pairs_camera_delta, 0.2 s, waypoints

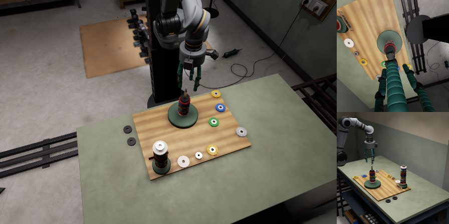R 93 -129 859, 1 57 82, -67 -61 43, 64. Base. Camera 914, 0 -56 -83

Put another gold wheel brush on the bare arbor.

position x=+34 y=-23 z=+13 rotation rx=+0.6 ry=-1.4 rz=-1.5 grip=+3
